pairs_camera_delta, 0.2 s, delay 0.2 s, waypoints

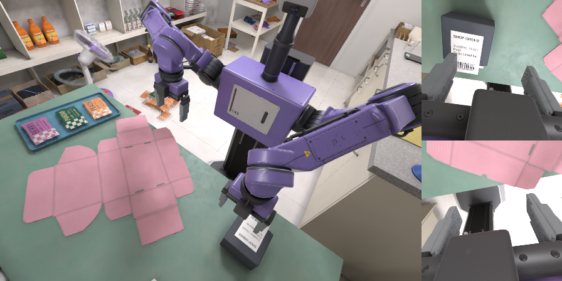R -131 -104 666, -14 65 74, -80 -52 31, 94. L 75 185 502, -14 65 74, -80 -52 31, 94. Base. Camera 1502, 14 -65 -74

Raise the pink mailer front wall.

R: position x=-2 y=-2 z=+1 rotation rx=-0.1 ry=+0.0 rz=+0.0 | L: position x=-4 y=+0 z=+0 rotation rx=-0.1 ry=+0.1 rz=-0.1 | base forward=+0 left=+0 turn_left=-15.6
